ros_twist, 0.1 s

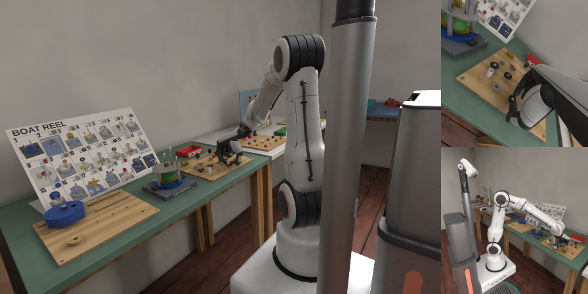R 532 -243 8, 6 1 -100, 99 10 6, 6, tips 25 46 155, 25 86 157, 9 62 105, -14 57 94, -30 55 85. Base. Camera -160 533 426, 66 -69 -30, -74 -67 -8

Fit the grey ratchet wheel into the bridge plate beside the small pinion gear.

twist: {linear: {x: 0.000, y: 0.000, z: 0.000}, angular: {x: 0.00, y: 0.00, z: 0.00}}
gripper: {position: 0.002}
thumb: {thumb_x: 0.000, thumb_y: 0.011, thumb_z: 0.001}
index: {index_x: -0.001, index_y: -0.015, index_z: 0.001}
middle: {middle_x: 0.000, middle_y: 0.000, middle_z: 0.000}
ring: {ring_x: 0.000, ring_y: 0.000, ring_z: 0.000}
little: {little_x: 0.000, little_y: 0.000, little_z: 0.000}
cmd_vel: {linear: {x: 0.000, y: 0.000}, angular: {z: 0.00}}
